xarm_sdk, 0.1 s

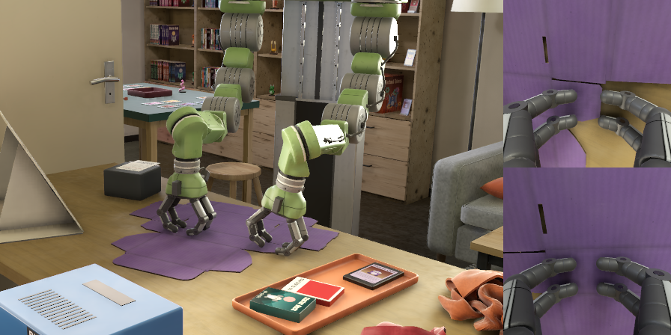R 616 -100 760, 1 0 -100, 8 100 0, 23, tips 18 -20 131, 18 19 131, -18 20 131, -18 -20 131. L 633 121 763, -1 -23 -97, 8 97 -23, 27, tips 18 23 131, 18 -20 131, -18 -20 131, -18 23 131. Base. Camera 1928 590 1283, -90 -36 -24, -38 93 2
right.set_servo_cartesian([616.5, -99.9, 760.5, -179.8, 0.5, 175.7])
right.set_gripper_position(156)
right.move_thumb(18.4, -20.1, 130.7)
right.move_index(18.4, 19.0, 130.5)
right.move_middle(-18.4, 19.6, 130.7)
right.move_ring(-18.4, -20.1, 130.8)
left.set_servo_cartesian([633.4, 121.1, 763.2, -166.7, 0.4, 175.6])
left.set_gripper_position(181)
left.move_thumb(18.4, 22.8, 130.8)
left.move_index(18.4, -20.0, 130.7)
left.move_middle(-18.4, -20.0, 130.7)
left.move_ring(-18.4, 22.7, 131.0)
base.move(0.0, 0.0, 0.0)

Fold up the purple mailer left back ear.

right.set_servo_cartesian([614.5, -99.5, 750.9, -179.9, 0.0, 175.7])
right.set_gripper_position(184)
right.move_thumb(18.4, -20.7, 131.9)
right.move_index(18.4, 22.5, 133.4)
right.move_middle(-18.4, 21.9, 132.2)
right.move_ring(-18.4, -21.7, 132.5)
left.set_servo_cartesian([632.5, 114.1, 770.4, -166.1, 0.1, 175.6])
left.set_gripper_position(91)
left.move_thumb(18.4, 19.2, 130.5)
left.move_index(18.4, -20.3, 130.8)
left.move_middle(-18.4, -20.2, 130.8)
left.move_ring(-18.4, 19.3, 130.6)
base.move(0.0, -0.1, 0.0)
